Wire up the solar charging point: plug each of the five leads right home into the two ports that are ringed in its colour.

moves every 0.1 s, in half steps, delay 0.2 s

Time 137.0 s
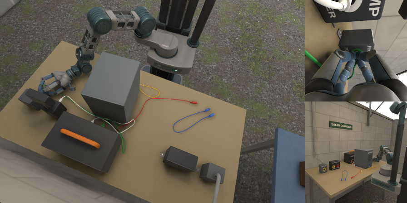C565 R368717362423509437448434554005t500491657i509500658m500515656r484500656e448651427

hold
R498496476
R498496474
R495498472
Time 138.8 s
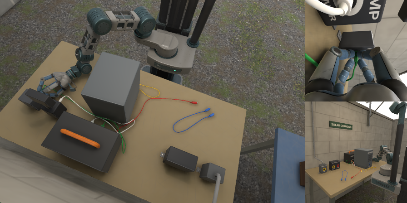C565 R368717360424509436447434553020t500481657i519500657m500520657r480500657e448651427

R517498502m500501500r498500501
R529492499m500499499
R534486498r500500499
R535470502
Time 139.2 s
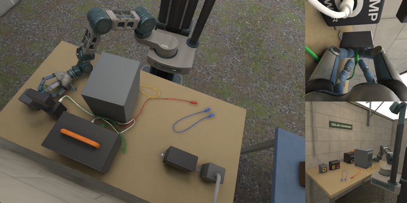C565 R371716361424509436447434553023t500480658i520500658m500522658r479500658e449649427

R532460505r501500500
R519470502
R506490499
R500500498
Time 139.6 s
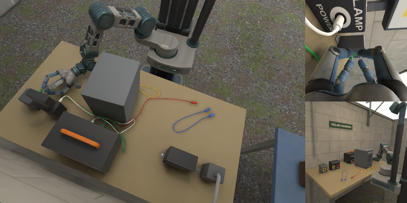C565 R378710362424509436447434553022t500480658i520500658m500521657r479500658e453641427

hold
R502496501t500496500i504500500m500503500r497500499
R507482511
R513464519r497500500
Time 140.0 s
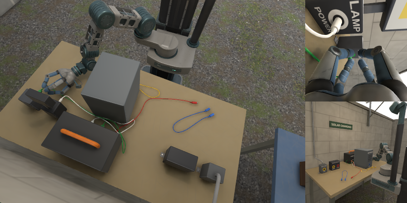C565 R378709362424509436447434554023t500479658i521500658m500521657r479500658e453641426

R518456531
R521460536
R519476535
R514490525
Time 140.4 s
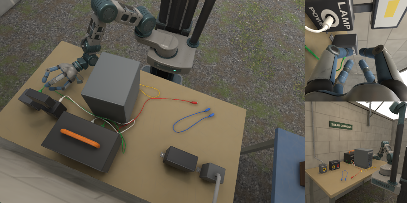C565 R381701368424509436447434554029t500476658i524500658m500524657r476500658e457633433

R507498513
hold
R502500500
hold
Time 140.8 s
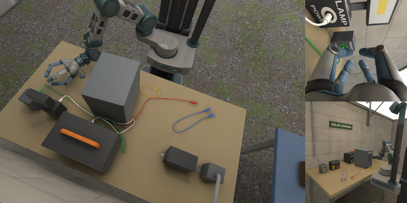C565 R383700371424509436447434553029t500476658i524500658m500524657r476500658e459632436

B499500499
B490500499
B476500500
B463500500
B459500500
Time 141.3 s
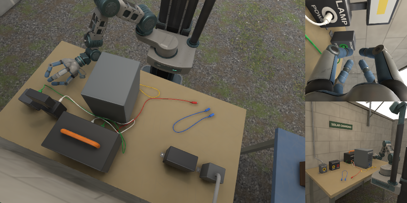C565 R384700374424509436447434553029t500476658i524500658m500524657r476500658e460632441

B464500500
B478500500
hold
hold
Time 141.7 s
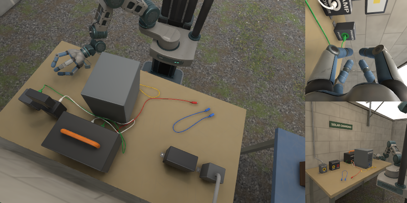C565 R389700390424508436447434554029t500476658i524500658m500524657r476500658e464632456

hold
hold
hold
hold
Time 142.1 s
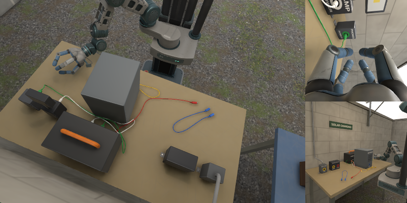C565 R389700390424509436447434554029t500476658i524500658m500524657r476500658e464632455

hold
R502500500509494504500
R504500501520486507500
R509498502530478511500
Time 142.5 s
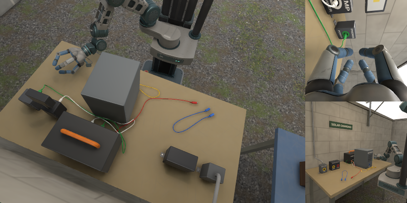C565 R389700390424509435447433553029t500476658i524500658m500524657r476500658e464632456

R513496501535472516500
R520498499542466519500
R525502502546460522500
R533504502549458523500
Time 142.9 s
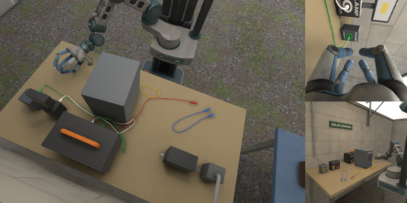C565 R391700390434518427448419527029t500476658i524500658m500524657r476500658e467632467

R538506505549458523500
R545508506546456522500
R548510511546456522500
R550510512547456524500
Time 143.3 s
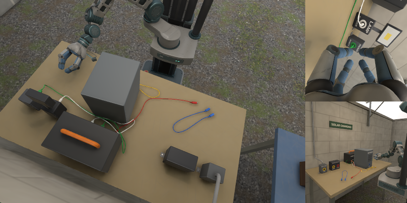C565 R399702391453536419462409481029t500476658i524500658m500524657r476500658e469629474

R557510513545458524500
R559512514545458524500
R560512518545458524500
R562510518546458522500
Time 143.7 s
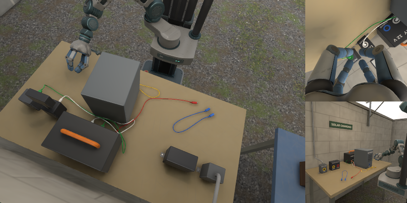C565 R411705394470557423490418444029t500476658i524500658m500524657r476500658e475623476

R564510519546458522500
R564508519545456524500
R565508521547458524500
R563506522547458524500
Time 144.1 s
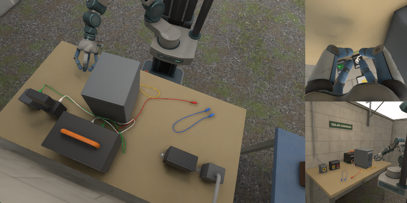C565 R425708399481576438525443422029t500476658i524500658m500524657r476500658e484617475

R562504520547458524500
R562504520547458524500
R562504520547460524500
R560504518547460524500
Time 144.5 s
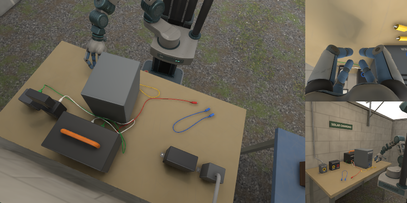C565 R439709404482590461558478422029t500476658i524500658m500524657r476500658e494612473

R560502516549458523500e536496477
R557502513549458523500
R556504511547460524500
R555504505547460524500
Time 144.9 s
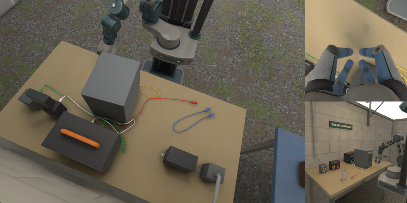C565 R451710409474596487581514443029t500476658i524500658m500524657r476500658e502610469

R554504501547458524500
R553504497547458524500
R551506492547458524500
R550508484547458526500
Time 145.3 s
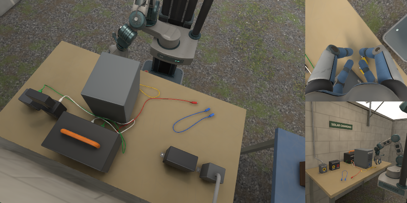C565 R463710411459591509589542480029t500476658i524500658m500524657r476500658e507610458

R548510478547460526500
R545510473543462523500
R540512470538466520500
R532512470531472517500
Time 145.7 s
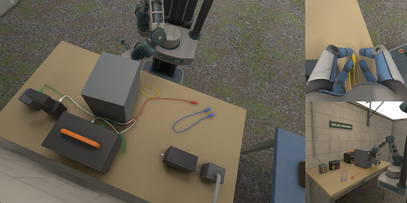C565 R473712408439576522579556524029t500476658i524500658m500524657r476500658e516615438

R525512469524476515500e547538441
R519508477517482512500
R513506485512488507500
R506504490
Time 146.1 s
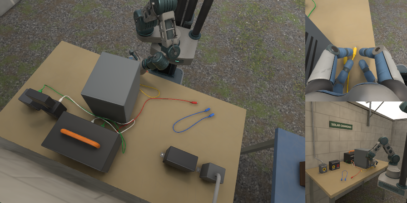C565 R479714402426563523565557551029t500476658i524500658m500524657r476500658e526622425

hold
R500500502500500500500
hold
R498500500
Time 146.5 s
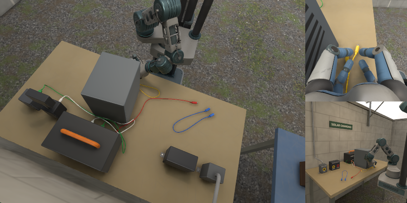C565 R480714400424560523561556555029t500476658i524500658m500524657r476500658e527623423

R485500506500496498500
R472504511499492494500
R462506513498488490500
R454506515497486488500
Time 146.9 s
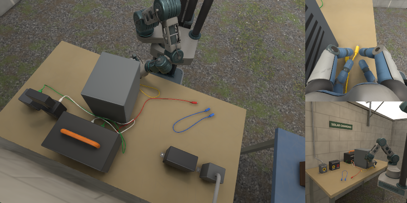C565 R477715401424562521561555557029t500476658i524500658m500524657r476500658e525621426

R453504518497484488500
R457506517497486488500
R474514511498490492500
R491522504
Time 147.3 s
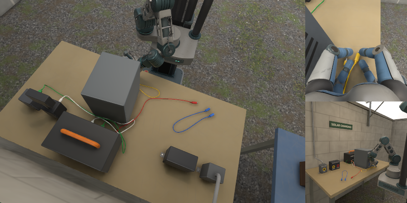C565 R469716404427568513559552562029t500476658i524500658m500524657r476500658e517617434

R500522500
R500520500
R500518500
R500514500
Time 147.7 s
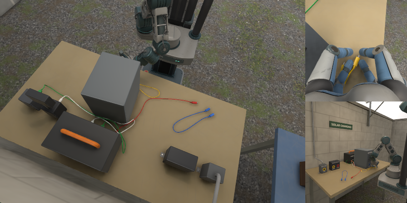C565 R466720405429569510558551564029t500476658i524500658m500524657r476500658e517618432

R500508500
R500504500500502500500r499500500
R503504497501506504500
R509504494502510508500
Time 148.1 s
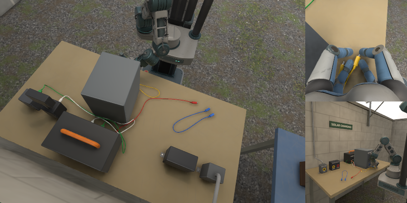C565 R466722405428569510558551563028t500476658i524500658m500523657r477500657e517619431

R513506493502512510500m500502501r497500501e520526472
R513506495502512510500
R513508495502512508500m500504502r496500502
R513510493502510508500r495500502
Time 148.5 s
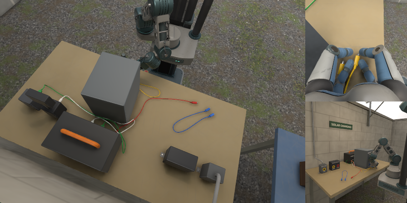C565 R468723404425565516560554559027t500476658i524500658m500521656r479500656e521624426

R511512493501508506500m500506503
R509514494503506503500t500505500i495500500m500505502r500500502
Rm500504502r501500502
Rt500505500i495500500r501500502
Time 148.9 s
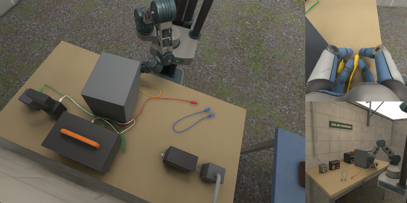C565 R469723404423560523561557555025t500476658i524500658m500520656r480500656e524627420

R503512497500500498500t500506500i495500500r502500501
Rt500505500i495500500r503500501
Rt500506500i495500500r504500501
Rt500506500i495500500r505500500
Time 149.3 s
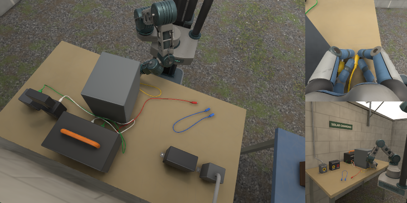C565 R470723404423559524561557555017t500483658i518500658m500519656r482500657e524627420

Rt500506500i495500500r506500500
R501514498t500506500i495500500r507500500
Rt500505499i494500499r507500499
Ri493500499r508500498
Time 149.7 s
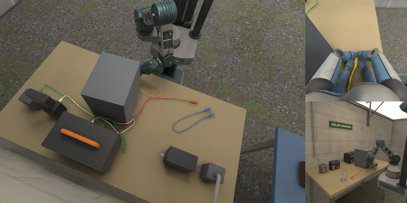C565 R470723403423559523561557555011t500490658i513500658m500519656r483500659e524627420

Rt500504499r509500498
hold
Rr510500498
Rt500505497i493500496m500501500r508500496
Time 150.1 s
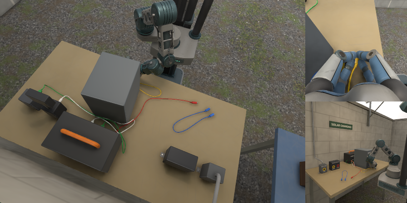C565 R470723403423559523561557555010t500491659i511500660m500520656r484500660e524627420

Rt500506496i491500495m500498499r510500494
hold
R500512498m500498500r510500495
R500506498t500505497i492500496
R501500498
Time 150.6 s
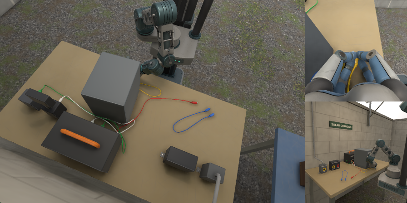C565 R470723403423559524561557555009t500491658i511500659m500519655r484500659e524627420

R500494500i493500496
R500486500t500504497
R500476500
R500470500i494500496
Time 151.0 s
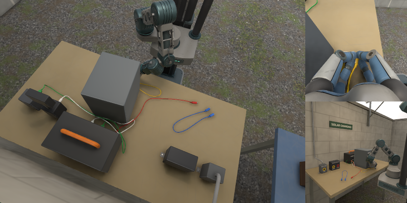C565 R470722403423560524561556555012t500491658i511500659m500522657r486500659e523626421

R500464500t500504498
R500464500
R500476500
Rt500503498i494500497
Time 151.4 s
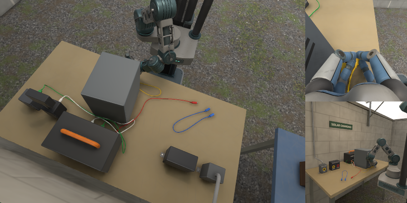C565 R470715403424560523561557555013t500491658i511500658m500523658r486500659e522621424

hold
Ri495500497
R498502500
R483502508
R464504515
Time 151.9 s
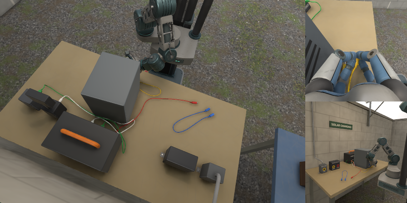C565 R470713403423560524561557555013t500491657i511500658m500523658r487500659e522621425

R448506523500502498500t500502499e471500515
R440508525e467502516
R439512527500502498500i496500498e466502512
R441518527500502498500
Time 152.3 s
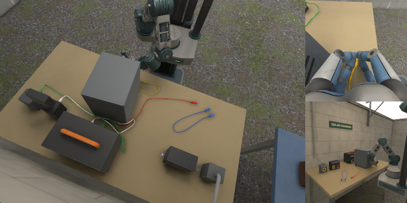C565 R462714407424560524562556554013t500491657i512500658m500523658r487500659e516621427

R455528519
R472536513
R487532507498500500500
R497522503
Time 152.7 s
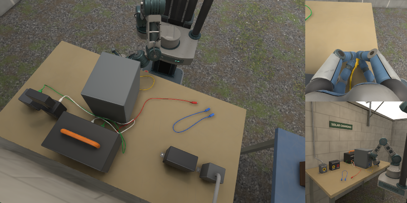C565 R450720412425561525563556554013t500490657i512500658m500523658r487500659e511623426

R500510500
Rt500502498
hold
hold
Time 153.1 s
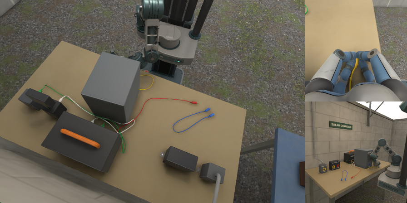C565 R450723412425561525563556553012t500490657i512500658m500521657r487500659e511625424

Rt500502499
R500506498500500498500t500500499i498500498r506500497
R499508496t500493500i505500499m500498499r500500498
R499506496t500486501i513500500m500500501r494500499
R501498496t500484501i515500501m500501501r492500499
R507486494500500500500t500490501i511500501r492500500
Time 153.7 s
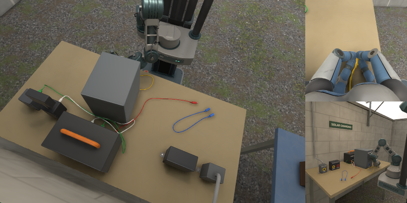C565 R450723412426562525564555553019t500484657i516500657m500521657r485500658e510624424

R519470493500500502500t500497500i504500500r493500499
R535466490501500504500t500501500r497500500
R547474489501500506500t500502500i498500500r499500500
R546484487501500506500r501500500
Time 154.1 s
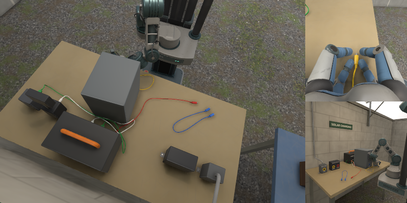C565 R452718411425561525564556553029t500474657i526500658m500522658r477500657e513622426

R538490489503500505500i498500500e528508495
R525494494t500501500e517508496
Rt500501500i499500500r501500500
R501500498500502500500t500501500i499500500
